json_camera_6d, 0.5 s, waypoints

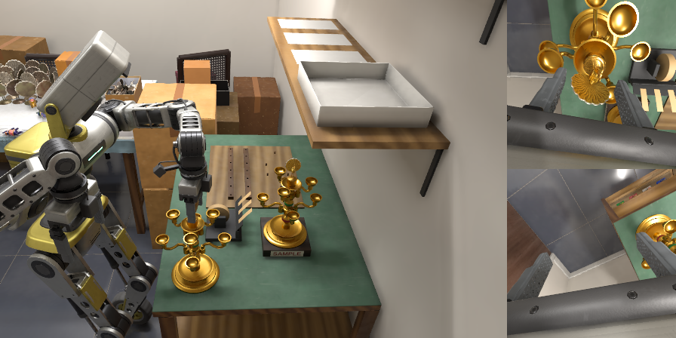R -370 148 824, -5 81 58, 21 -56 80, 110. L -159 111 1023, -5 82 57, 13 -56 82, 63. Base. Camera 966, 5 -81 -58
{"right": {"position": [-0.370, 0.148, 0.824], "rotation": [-0.977, -0.159, 0.142, 0.208, -0.563, 0.800], "gripper": 0.110}, "left": {"position": [-0.159, 0.111, 1.023], "rotation": [-0.990, -0.114, 0.082, 0.132, -0.559, 0.818], "gripper": 0.063}, "base": [0.000, 0.000, 0.000]}

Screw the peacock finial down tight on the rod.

{"right": {"position": [-0.370, 0.148, 0.824], "rotation": [-0.977, -0.159, 0.142, 0.208, -0.563, 0.800], "gripper": 0.110}, "left": {"position": [-0.159, 0.112, 1.023], "rotation": [-0.989, -0.119, 0.089, 0.141, -0.557, 0.819], "gripper": 0.037}, "base": [0.000, 0.000, 0.000]}
